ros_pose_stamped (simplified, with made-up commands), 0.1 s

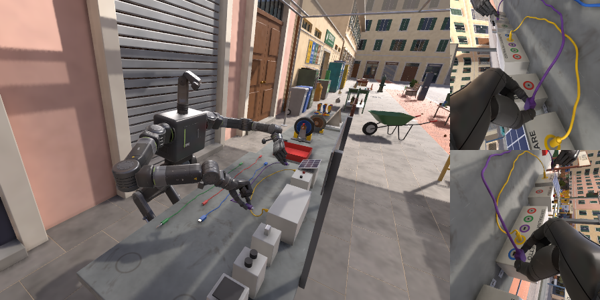R 567 -226 112, 66 0 -75, 0 100 0, 6, tips 16 31 124, 16 59 126, 7 45 62, -10 43 56, -22 42 51. L 565 281 113, 67 0 -74, -1 100 0, 5, tips 16 -33 125, 15 -61 126, 7 -45 62, -10 -43 56, -22 -42 51. Base. Camera 855 -922 653, -47 80 -38, 85 53 5
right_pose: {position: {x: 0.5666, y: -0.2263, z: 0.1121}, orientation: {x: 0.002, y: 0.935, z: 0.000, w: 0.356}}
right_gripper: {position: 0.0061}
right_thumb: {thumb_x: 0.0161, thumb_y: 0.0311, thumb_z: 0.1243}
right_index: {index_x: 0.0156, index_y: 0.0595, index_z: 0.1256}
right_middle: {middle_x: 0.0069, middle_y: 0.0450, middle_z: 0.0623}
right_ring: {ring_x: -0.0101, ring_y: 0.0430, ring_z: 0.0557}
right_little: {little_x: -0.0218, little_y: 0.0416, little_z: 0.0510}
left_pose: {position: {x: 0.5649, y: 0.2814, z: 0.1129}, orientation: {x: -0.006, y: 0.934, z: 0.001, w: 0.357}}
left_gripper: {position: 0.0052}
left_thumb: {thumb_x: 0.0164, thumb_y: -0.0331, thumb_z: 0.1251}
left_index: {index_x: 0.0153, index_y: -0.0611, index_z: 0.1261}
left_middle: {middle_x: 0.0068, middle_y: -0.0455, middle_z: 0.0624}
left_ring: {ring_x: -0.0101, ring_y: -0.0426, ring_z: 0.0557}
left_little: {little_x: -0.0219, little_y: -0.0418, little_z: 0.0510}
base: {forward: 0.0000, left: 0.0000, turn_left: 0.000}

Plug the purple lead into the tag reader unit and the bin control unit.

right_pose: {position: {x: 0.5666, y: -0.2263, z: 0.1121}, orientation: {x: 0.002, y: 0.935, z: 0.000, w: 0.355}}
right_gripper: {position: 0.0000}
right_thumb: {thumb_x: 0.0165, thumb_y: 0.0392, thumb_z: 0.1221}
right_index: {index_x: 0.0165, index_y: 0.0507, index_z: 0.1227}
right_middle: {middle_x: 0.0069, middle_y: 0.0450, middle_z: 0.0621}
right_ring: {ring_x: -0.0106, ring_y: 0.0426, ring_z: 0.0559}
right_little: {little_x: -0.0214, little_y: 0.0416, little_z: 0.0511}
left_pose: {position: {x: 0.5650, y: 0.2815, z: 0.1130}, orientation: {x: -0.006, y: 0.934, z: 0.000, w: 0.357}}
left_gripper: {position: 0.0000}
left_thumb: {thumb_x: 0.0154, thumb_y: -0.0441, thumb_z: 0.1221}
left_index: {index_x: 0.0170, index_y: -0.0488, index_z: 0.1224}
left_ring: {ring_x: -0.0103, ring_y: -0.0429, ring_z: 0.0554}
left_little: {little_x: -0.0214, little_y: -0.0415, little_z: 0.0514}
